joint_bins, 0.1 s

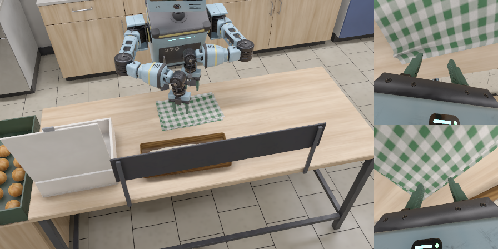R joints 125 22 -95 83 93 -84 -92, 579 -94 76, 5 2 -100, 46 89 4, 57. L joints 120 15 -89 114 86 -93 71, 402 5 72, 8 1 -100, -45 -89 -4, 60. Torso joints 364. Base. Camera 1953 -320 1386, -69 13 -71, 22 98 -3

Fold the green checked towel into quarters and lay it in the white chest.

126 119 129 112 129 127 109 132 126 123 128 123 127 128 141 139 128 128 128 128
